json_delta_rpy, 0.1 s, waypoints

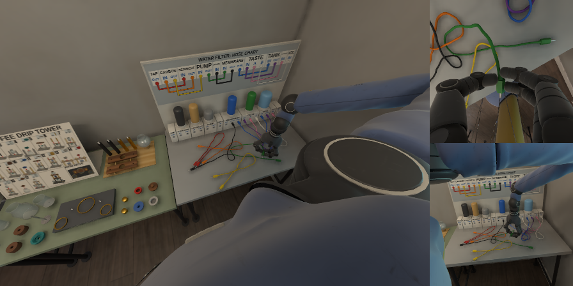R 376 -593 136, 5 6 -100, -83 -56 -7, 6, tips 0 -18 159, 15 6 160, -15 16 160. Base. Head -34 52. Camera 115 -53 901, 51 -35 -79, -57 -82 0

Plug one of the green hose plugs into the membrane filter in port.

{"arm": {"position": {"x": 32.2, "y": 3.6, "z": 35.3}, "rotation": {"roll": 3.5, "pitch": -3.4, "yaw": -23.3}, "grip": 0.00, "thumb": {"thumb_x": 0.0, "thumb_y": 14.1, "thumb_z": -8.2}, "index": {"index_x": 0.0, "index_y": -11.9, "index_z": -7.2}, "middle": {"middle_x": 0.0, "middle_y": -11.8, "middle_z": -6.0}}, "base": {"forward": 0.1, "left": 0.0, "turn_left": 0.0}, "head": {"pan": 0.3, "tilt": 0.0}}
